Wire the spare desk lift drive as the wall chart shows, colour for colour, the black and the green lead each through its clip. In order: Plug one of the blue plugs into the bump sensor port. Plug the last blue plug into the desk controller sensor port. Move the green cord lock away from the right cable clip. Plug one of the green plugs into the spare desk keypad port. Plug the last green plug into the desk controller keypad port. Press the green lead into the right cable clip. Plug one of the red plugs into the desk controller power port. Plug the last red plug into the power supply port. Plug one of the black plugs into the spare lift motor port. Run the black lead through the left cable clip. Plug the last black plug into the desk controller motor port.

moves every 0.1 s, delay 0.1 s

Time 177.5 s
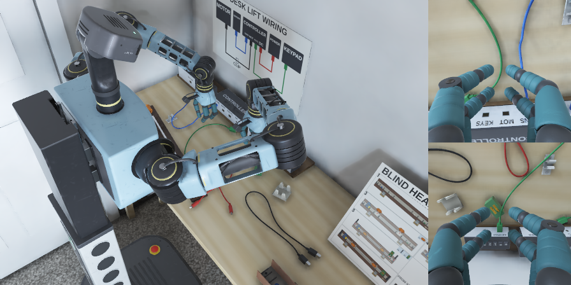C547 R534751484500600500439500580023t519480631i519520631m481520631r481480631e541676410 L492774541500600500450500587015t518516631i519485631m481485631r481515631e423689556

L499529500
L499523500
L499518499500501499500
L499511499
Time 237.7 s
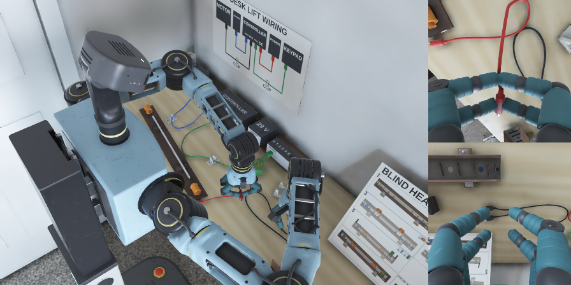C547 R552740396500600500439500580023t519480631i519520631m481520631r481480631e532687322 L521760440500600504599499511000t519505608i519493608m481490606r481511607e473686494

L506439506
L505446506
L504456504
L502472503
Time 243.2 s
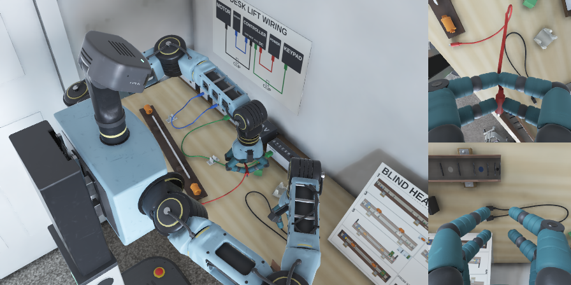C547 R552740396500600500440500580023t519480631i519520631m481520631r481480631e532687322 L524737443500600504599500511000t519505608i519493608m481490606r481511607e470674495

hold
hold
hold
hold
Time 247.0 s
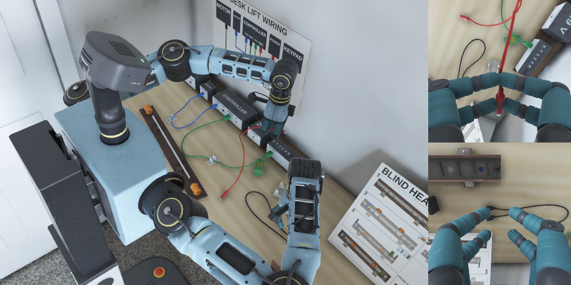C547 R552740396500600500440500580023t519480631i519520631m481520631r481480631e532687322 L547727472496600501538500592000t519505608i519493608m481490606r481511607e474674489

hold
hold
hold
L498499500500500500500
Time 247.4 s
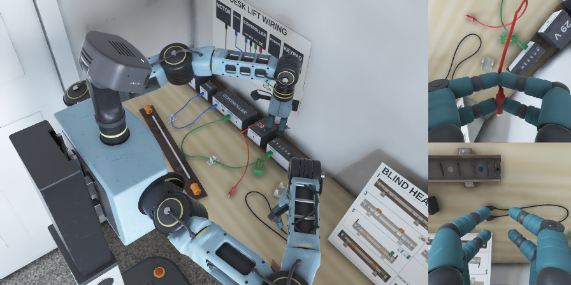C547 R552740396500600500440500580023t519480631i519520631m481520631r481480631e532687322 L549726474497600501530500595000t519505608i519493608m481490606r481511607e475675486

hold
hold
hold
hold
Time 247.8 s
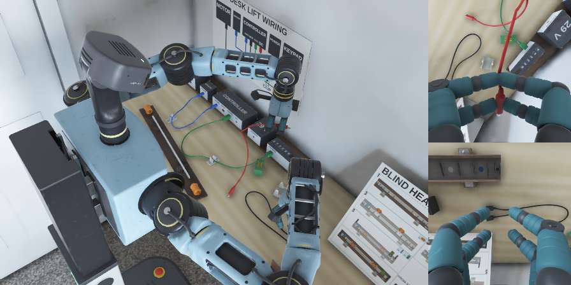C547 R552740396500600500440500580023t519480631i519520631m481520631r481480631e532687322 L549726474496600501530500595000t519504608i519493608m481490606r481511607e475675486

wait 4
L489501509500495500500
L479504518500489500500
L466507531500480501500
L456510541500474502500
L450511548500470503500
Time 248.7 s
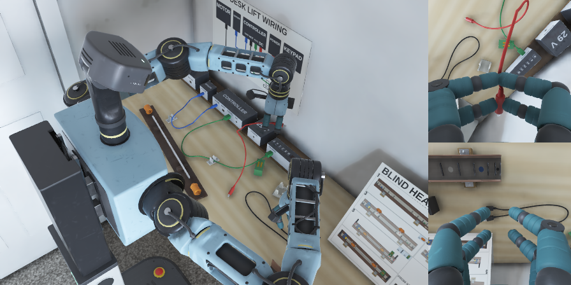C547 R552740396500600500440499580023t519480631i519520631m481520631r481480631e532687322 L544727478496600501522499598000t519504608i519493608m481490606r481511607e471673494

L447512550499468503500
L446513551499468503500
L446513551499467503500
L446513552499467503500e452498537
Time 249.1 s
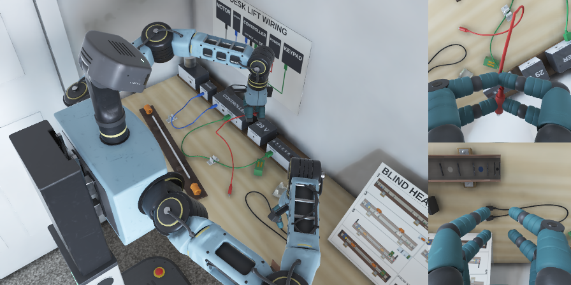C547 R552740396500600500440500580023t519480631i519520631m481520631r481480631e532687322 L531730491494600500493499600000t519504608i519493608m481490606r481511607e458672511

L447514552499467503500
L450518551498468503500
L454524549498470503500
L464535544499474502500
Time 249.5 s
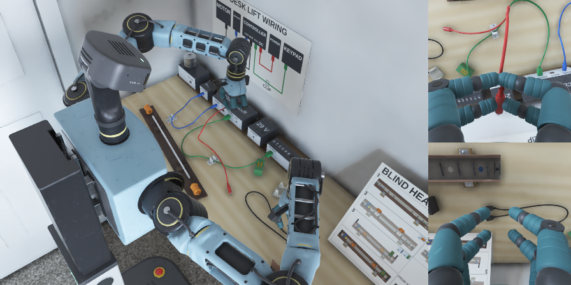C547 R552740396500600500440499580023t519480631i519520631m481520631r481480631e532687322 L515735507493600497460500591000t519504608i519493608m481490606r481511607e442672523

L474545537499480502500
L486554528500486501500
L496558520500492501500
L503560514
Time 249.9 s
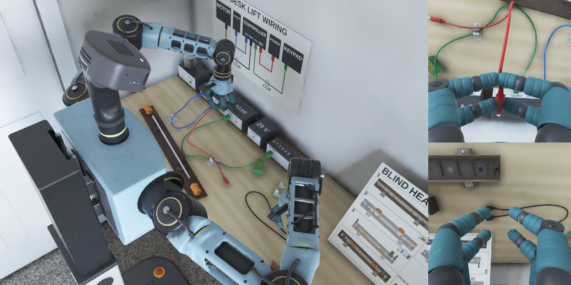C547 R552740396500600500440500580023t519480631i519520631m481520631r481480631e532687322 L504748521492599493435500576000t519504608i519493608m481490606r481511607e434677528

L507560510
L509560508
L509557507
L509550506
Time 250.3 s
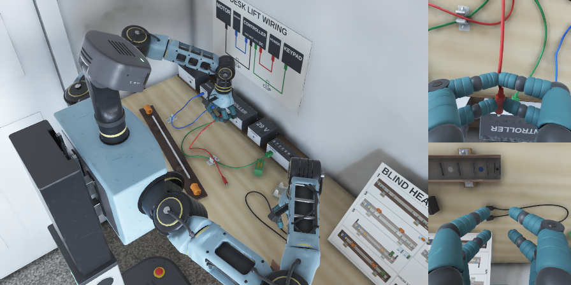C547 R552740396500600500440500580023t519480631i519520631m481520631r481480631e532687322 L506767525491599492432500574000t519504608i519493608m481490606r481511607e438686527

L508539506
L506525504
hold
hold
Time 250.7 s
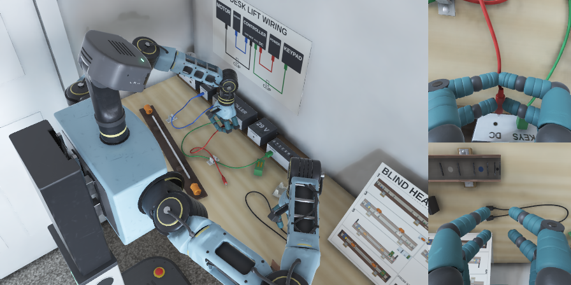C547 R552740396500600500440500580023t519480631i519520631m481520631r481480631e532687322 L508781527491599492432500574000t519504608i519493608m481490606r481511607e444694524

hold
L499500500
hold
hold
hold
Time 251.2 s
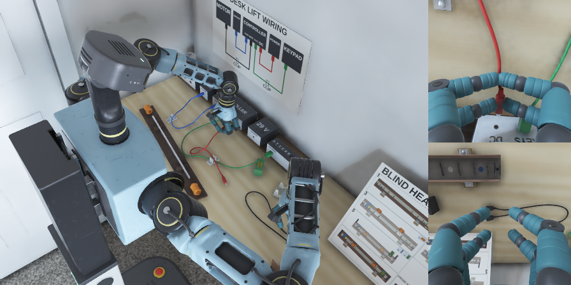C547 R552740396500600500440500580023t519480631i519520631m481520631r481480631e532687322 L509782528491599493433500574000t519504608i519493608m481490606r481511607e444695524

L500499500
hold
Li500516486
L500500499
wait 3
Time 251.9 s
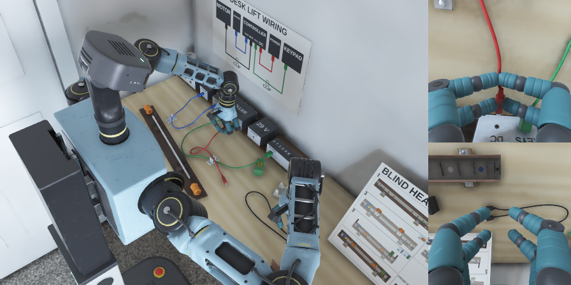C547 R552740396500600500440500580023t519480631i519520631m481520631r481480631e532687322 L509782527491599493433500574000t519504608i519494608m481490606r481511607e444695524

L503501504501500499500
L507502507502500498500
L510502509502500497500
L510502508
hold
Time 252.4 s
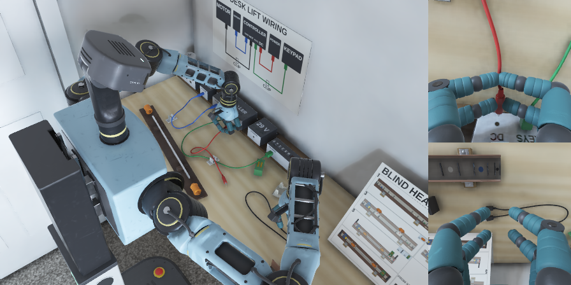C547 R552740396500600500440500580023t519480631i519520631m481520631r481480631e532687322 L511782529492600494433500574000t519504608i519494608m481490606r481511607e446696523

hold
hold
hold
hold
L500499501501501499500
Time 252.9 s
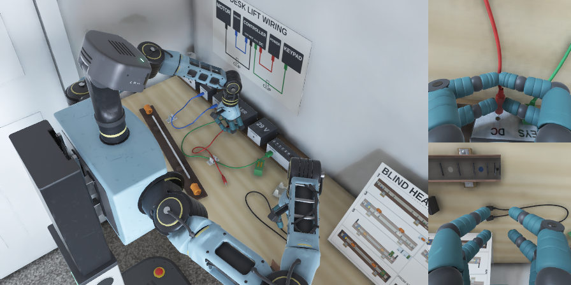C547 R552740396500600500440500580023t519480631i519520631m481520631r481480631e532687322 L513783530494600495433500574000t519504608i519494608m481490606r481511607e447696522

L501499502
L502500502
L502500502
L502500502
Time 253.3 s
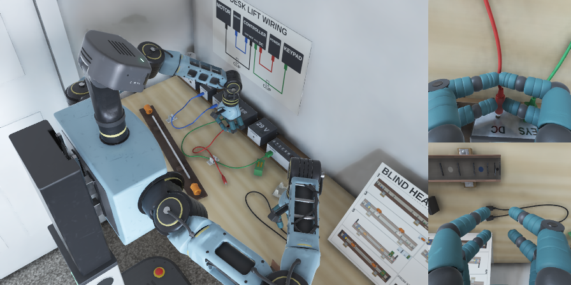C547 R552740396500600500440500580023t519480631i519520631m481520631r481480631e532687322 L513783531495600495433500574000t519504608i519494608m481490606r481511607e447696522

L501500502
hold
L500500501
hold
hold
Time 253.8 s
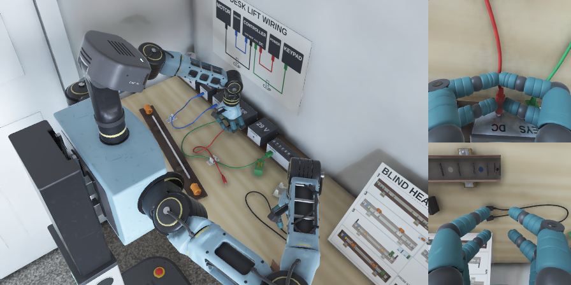C547 R552740396500600500440500580023t519480631i519520631m481520631r481480631e532687322 L514783531495600496433500574000t519504608i519494608m481490606r481511607e448697522

hold
L500500501
L501500502
L502500503
L503500503
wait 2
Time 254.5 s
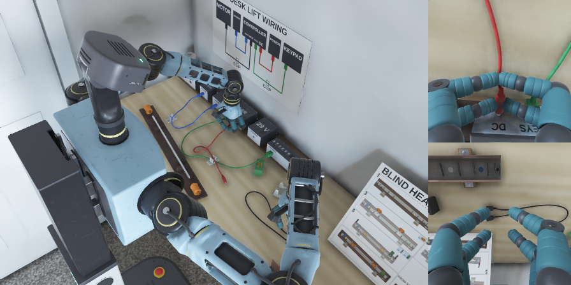C547 R552740396500600500440500580023t519480631i519520631m481520631r481480631e532687322 L515783532495600496433500574000t519504608i519494608m481490606r481511607e449697521

hold
hold
hold
L503499503
L504499504
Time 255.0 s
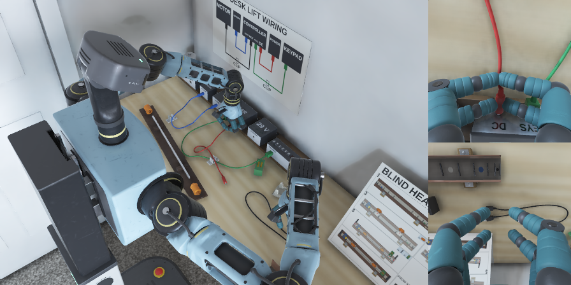C547 R552740396500600500440500580023t519480631i519520631m481520631r481480631e532687322 L515783532495600496433500574000t519504608i519494608m481490606r481511607e449697521

L506500506
L507500506
hold
L504500504
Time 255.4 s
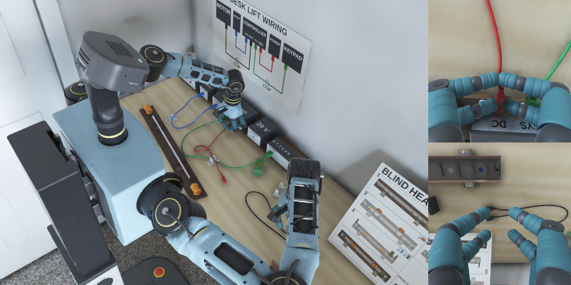C547 R552740396500600500440500580023t519480631i519520631m481520631r481480631e532687322 L516783533495600496433500574000t519504608i519494608m481490606r481511607e450698520

hold
Lr500485488
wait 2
L502499502
L500499501
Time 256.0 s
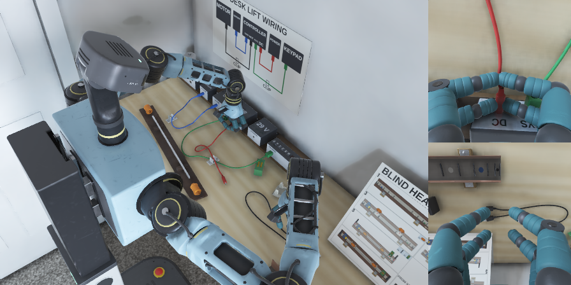C547 R552740396500600500439500580023t519480631i519520631m481520631r481480631e533687322 L516783533495600496433500574000t519504608i519494608m481490606r481511607e450698520

Lt500495494i500510491m500509493r500490492
Lt500506499i500498498m500499500r500500499
Lt500510500i500488501m500492502r500507502
Lt500514502i500486502m500490503r500508502
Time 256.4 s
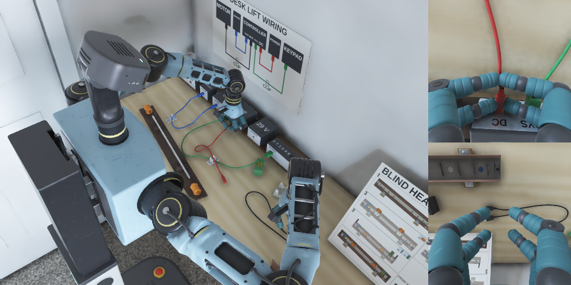C547 R552740396500600500440500580023t519480631i519520631m481520631r481480631e532687322 L516783533495600496433500574000t519507607i519493607m481489607r481512607e450698520

Lt500510502i500487502m500490503r500508502
Li500494501m500492502r500508502
Li500499500m500494501r500508502
L499499500r500506503
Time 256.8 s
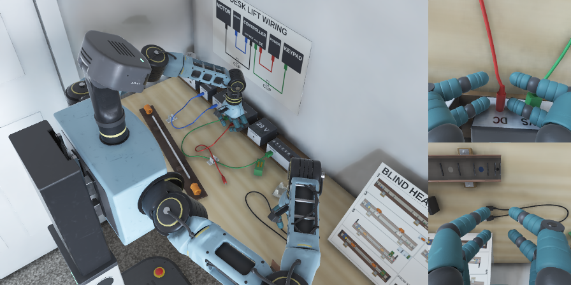C547 R552740396500600500440500580023t519480631i519520631m481520631r481480631e532687322 L517783533495600496433500575023t519519609i519480609m481480609r481517608e450698520

L497493500
L495483498m500500501r500504503
L490470495500500499500m500502500
Re501499502 L485459490501500498500m500503499r500499500e477469515
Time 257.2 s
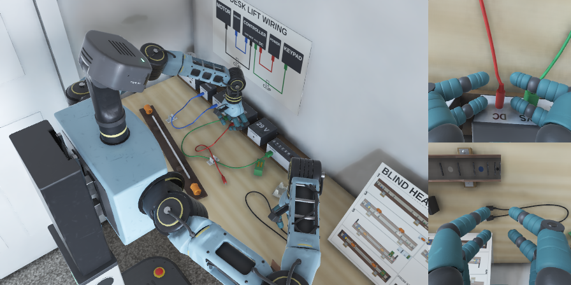C547 R552740396500600500440500580023t519480631i519520631m481520631r481480631e532687322 L516780533495600496433500575022t519519609i519481609m481477610r481523610e449697521

L477450483502500497500m500503499r500497499
L471445478503500497500
L470448478502500497500r500497499
L474456481502500498500m500501500
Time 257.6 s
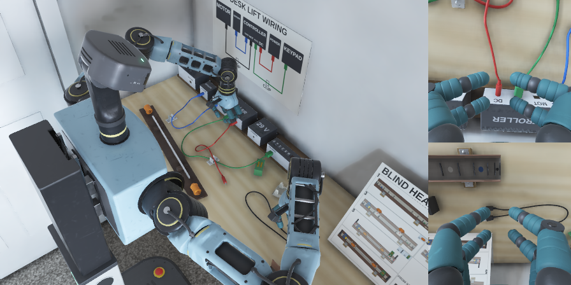C547 R552740396500600500440500580023t519480631i519520631m481520631r481480631e532687322 L510765528498600499433500575022t519519609i519481609m481480609r481521610e440686526

L482471487
L490484493500500500500
hold
hold
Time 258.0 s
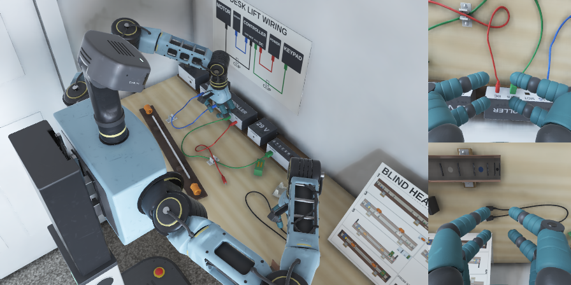C547 R552740396500600500440500580023t519480631i519520631m481520631r481480631e532687322 L505756524500600501433500575022t519519609i519481609m481481609r481519609e431679529

L498499499
hold
hold
L498501495500507500500
L498502490500516500500
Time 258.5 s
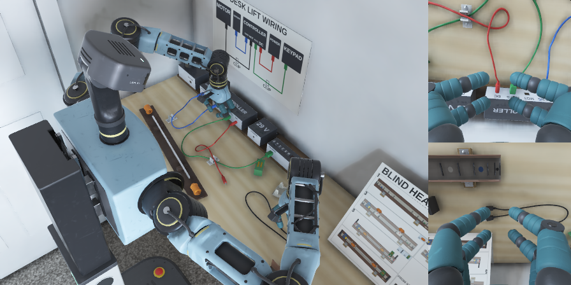C547 R552740396500600500440500580023t519480631i519520631m481520631r481480631e532687322 L504756524500600500433500575022t519519609i519481609m481481609r481519609e431679529

L497504483500527500500
L497505478500536500500
L497506475500541501500
L497506474499544501500
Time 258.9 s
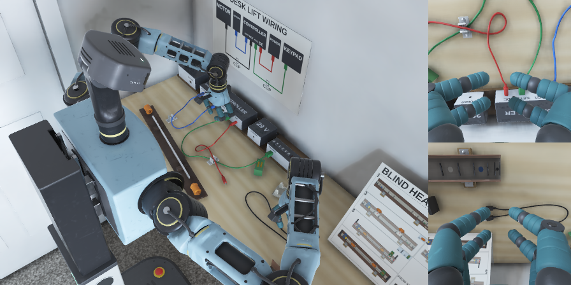C547 R552740396500600500440500580023t519480631i519520631m481520631r481480631e532687322 L504757520500600500452500588022t519519609i519481609m481481609r481519609e431680529

L498506474499545501500
L499507474499545501500e509501497
L500507473500545501500
L500506473500544501500
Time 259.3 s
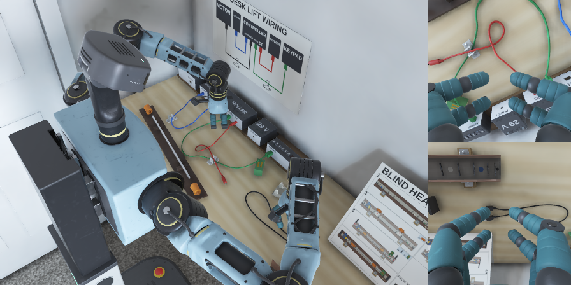C547 R552740396500600500440500580023t519480631i519520631m481520631r481480631e532687322 L504759513499600500492500600022t519519609i519481609m481481609r481519609e433681528

L501506473500544501500
L502506474500544500500
L503507473500545500500
L503507472500545500500
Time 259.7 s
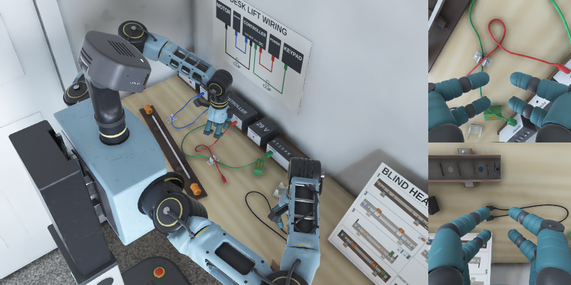C547 R552740396500600500440500580023t519480631i519520631m481520631r481480631e532687322 L504761504498600501544500590022t519519609i519481609m481481609r481519609e437681527

L504508471501545500500
L505510468501544500500e521502490
L505518462501540500500
L504528456500535500500
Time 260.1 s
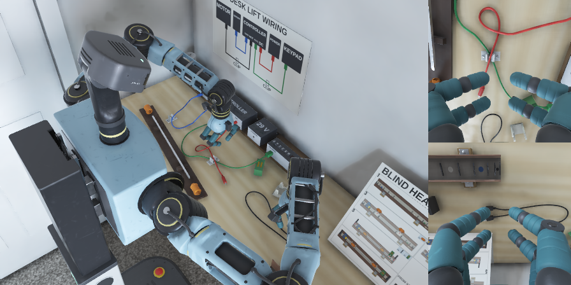C547 R552740396500600500440500580023t519480631i519520631m481520631r481480631e532687322 L506763495498600502581500558022t519519609i519481609m481481609r481519609e442682525

L502533457500524500500
L501532464
L499523476
hold
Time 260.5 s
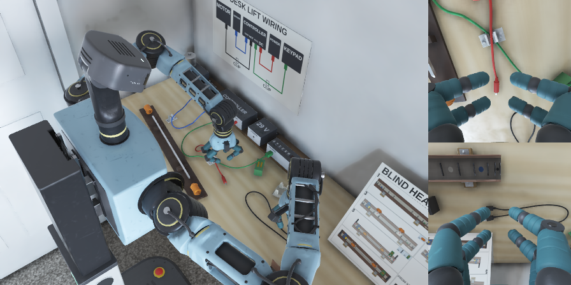C547 R552740396500600500440500580023t519480631i519520631m481520631r481480631e532687322 L507773482499600503595500531022t519519609i519481609m481481609r481519609e450686520

hold
hold
hold
L500507499
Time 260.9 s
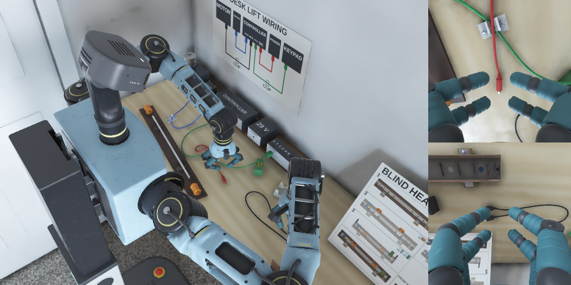C547 R552740396500600500440500580023t519480631i519520631m481520631r481480631e532687322 L507776479499600503595500530022t519519609i519481609m481481609r481519609e452688519

L500516497t500498499i500503498m500503498r500496498
L500527496t500499500i500501500m500501500r500499500
L500533495t500498499i500503498m500503498r500496498
L500532496t500500501i500500501m500500501r500500501
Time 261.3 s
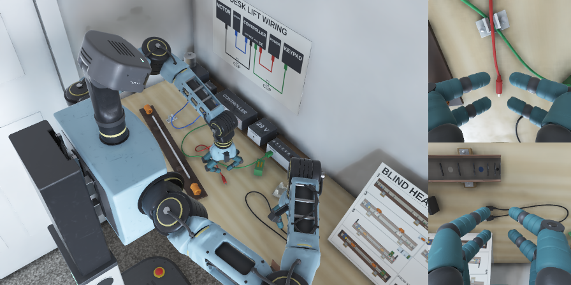C547 R552740396500600500440500580023t519480631i519520631m481520631r481480631e532687322 L508780478499600503595500530020t519518609i519482608m481482608r481517609e454690518

L500528497i500500501m500500501
L500522499r500501501
L499518499
L499512500t500499500
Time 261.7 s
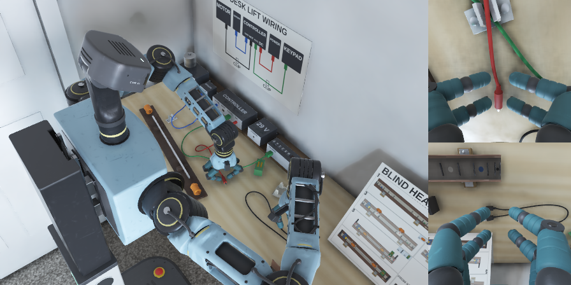C547 R552740396500600500440500580023t519480631i519520631m481520631r481480631e532687322 L508789477499600503595500530020t519518610i519482609m481482609r481517609e456696516

Lt500494500i500505500m500504501r500496501
Lt500495500
Lt500495500
Lt500496501i500504501m500503502r500497502
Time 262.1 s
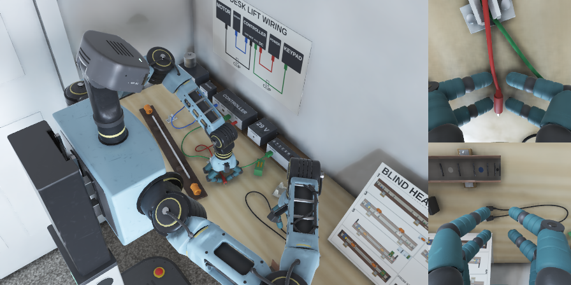C547 R552740396500600500440500580023t519480631i519520631m481520631r481480631e532687322 L508790477500600503595500530012t519513609i519486608m481486607r481514607e456697516

Lt500496501i500504501m500498502r500502502
Lt500496501i500504501r500502502
Lt500496501i500504501
Lt500496501i500504501
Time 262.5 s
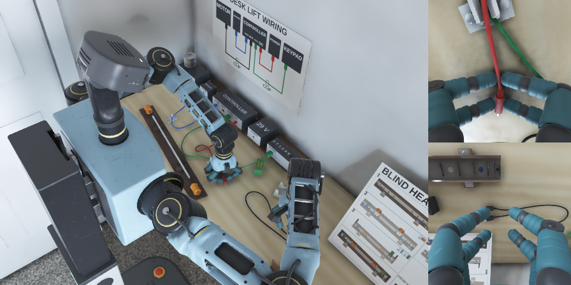C547 R552740396500600500440500580023t519480631i519520631m481520631r481480631e532687322 L508791477500600503595500530002t519508608i519490608m481487607r481512607e456697516

Lt500499501i500499501m500498502
Lt500499499i500503499m500502500r500498500
Lt500497497i500506496m500505498r500495498
Lt500496497i500508495m500507497r500493497
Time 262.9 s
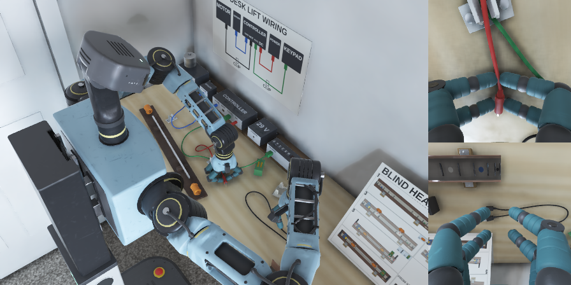C547 R552740396500600500440500580023t519480631i519520631m481520631r481480631e532687322 L508791477499600503595500530001t519507608i519490608m481487607r481512607e456697515

hold
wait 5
Lt500495497i500509495m500507497r500493497
Lt500491494i500514490m500512492r500488492
Lt500490492i500516488m500514490r500486490
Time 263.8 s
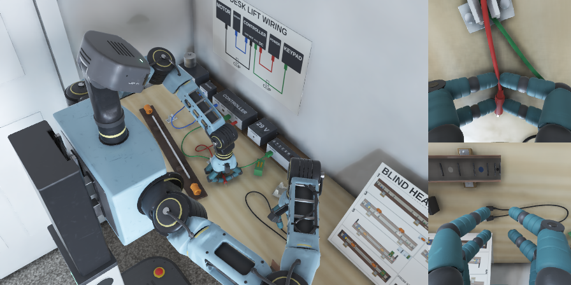C547 R552740396500600500440500580023t519480631i519520631m481520631r481480631e532687322 L508791477500600503595500530000t519507607i519491607m481489606r481511606e456697515

Lr500486490
L497503501
L497502501
L498500501
L498499500
L498497500
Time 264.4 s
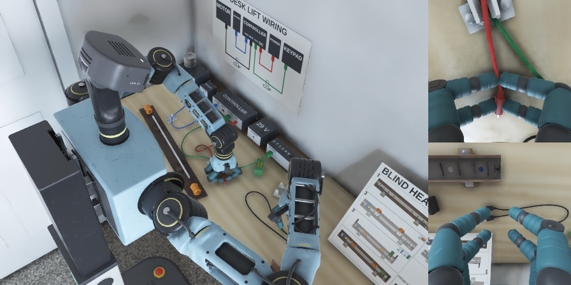C547 R552740396500600500440500580023t519480631i519520631m481520631r481480631e532687322 L508791477499600503595500530000t519506607i519492607m481490605r481510606e456697516

L498496500
L498495500
L499494500
L499492500r500486489
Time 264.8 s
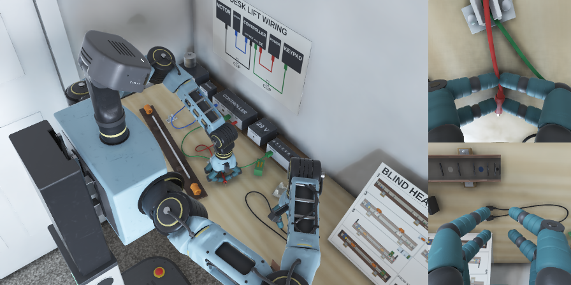C547 R552740396500600500440500580023t519480631i519520631m481520631r481480631e532687322 L508790477499600503595500530000t519507607i519492607m481490606r481510606e456697516

L499490501
L499485501
L499481501500499500500m500514489
L499475503500493500500
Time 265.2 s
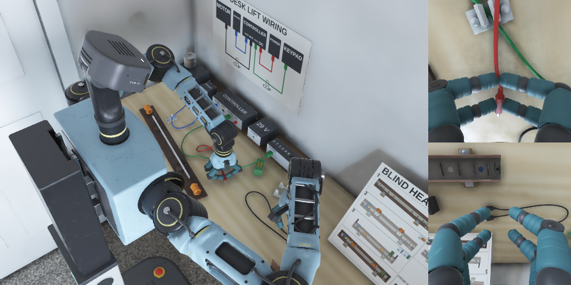C547 R552740396500600500440500580023t519480631i519520631m481520631r481480631e532687322 L508787477499600503595500530000t519507607i519492607m481489606r481510606e455695516

L500471506500484500500e495484505
L500475511500474500500e494486506
L501482514500466500500t500490492e493491505
L502488516500460500500e493495505
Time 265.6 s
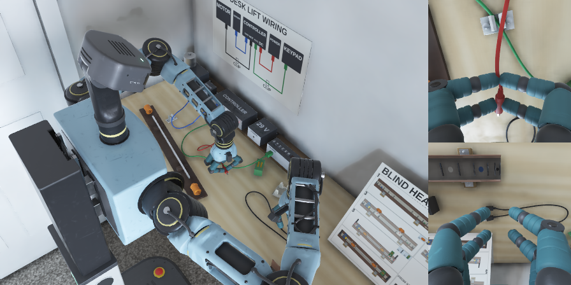C547 R552740396500600500440500580023t519480631i519520631m481520631r481480631e532687322 L508779479499600503591500542000t519507607i519493606m481490606r481510606e454690518

L502491516500458500500e496497503
L503492516500457500500
L503493515500458500500
L503495513500463500500
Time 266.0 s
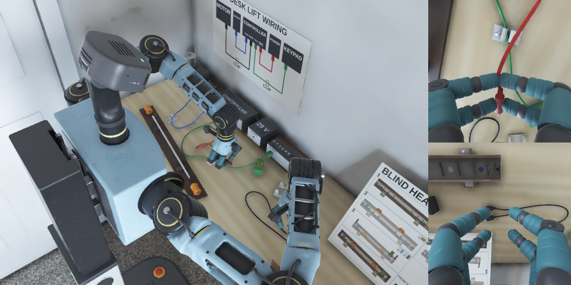C547 R552740396500600500440500580023t519480631i519520631m481520631r481480631e532687322 L509776484498600502565500576000t519506607i519494606m481490606r481510606e452689519

L503496510500470500500
L501497506500480500500
hold
L499499502
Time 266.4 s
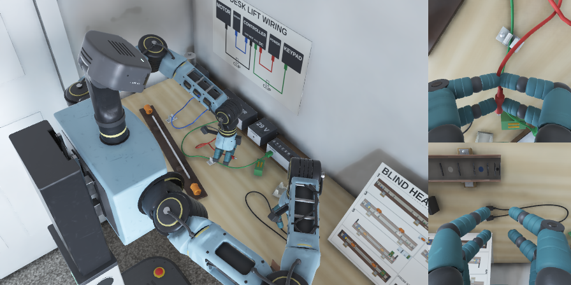C547 R552740396500600500440500580023t519480631i519520631m481520631r481480631e532687322 L510775487497600501532500595000t519506607i519494606m481490606r481510606e451689520

hold
hold
L499500500
L499500501500499500500
L501500504500493500500
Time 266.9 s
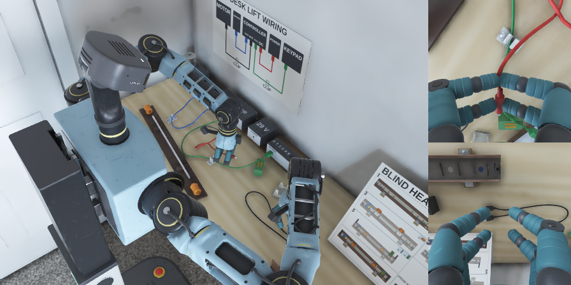C547 R552740396500600500440500580023t519480631i519520631m481520631r481480631e532687322 L510774487497600501530500595000t519506607i519494606m481490606r481510606e450689520

L503501509500485500500
L507502515500474500500
L509503520500466500500
L512504523500460500500
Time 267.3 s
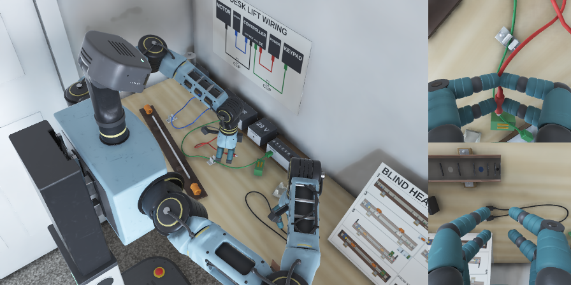C547 R552740396500600500440500580023t519480631i519520631m481520631r481480631e532687322 L512775489496600501518500598000t519506607i519494606m481490606r481510606e450689520

L513504525500458499500
L514504526500457499500
L515505526500458499500
L517507526500460500500
